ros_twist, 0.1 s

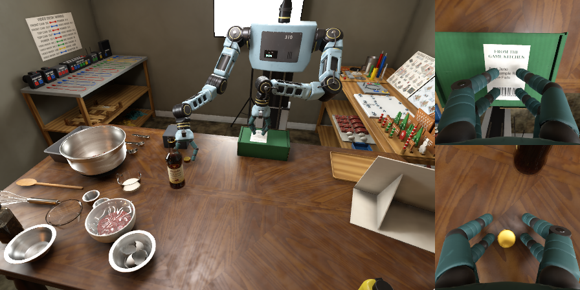R 635 -331 917, 49 23 -84, 43 -90 0, 44, tips 18 -30 131, 19 30 131, -19 30 131, -19 -30 131. L 431 -33 997, 6 1 -100, 9 -100 0, 25, tips 19 20 131, 19 -20 131, -19 -20 131, -19 21 131. Base. Camera 1423 59 1581, -79 -24 -56, -29 96 -1

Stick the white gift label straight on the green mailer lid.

right_twist: {linear: {x: 0.000, y: 0.000, z: 0.000}, angular: {x: 0.00, y: 0.00, z: 0.00}}
right_gripper: {position: 0.044}
right_thumb: {thumb_x: 0.000, thumb_y: 0.000, thumb_z: 0.000}
right_index: {index_x: 0.000, index_y: 0.000, index_z: 0.000}
right_middle: {middle_x: 0.000, middle_y: 0.000, middle_z: 0.000}
right_ring: {ring_x: 0.000, ring_y: 0.000, ring_z: 0.000}
left_twist: {linear: {x: 0.035, y: 0.021, z: -0.054}, angular: {x: -0.01, y: 0.05, z: 0.00}}
left_gripper: {position: 0.024}
left_thumb: {thumb_x: 0.000, thumb_y: 0.000, thumb_z: 0.000}
left_index: {index_x: 0.000, index_y: 0.000, index_z: 0.000}
left_middle: {middle_x: 0.000, middle_y: 0.000, middle_z: 0.000}
left_ring: {ring_x: 0.000, ring_y: -0.010, ring_z: -0.001}
cmd_vel: {linear: {x: 0.000, y: 0.000}, angular: {z: 0.00}}
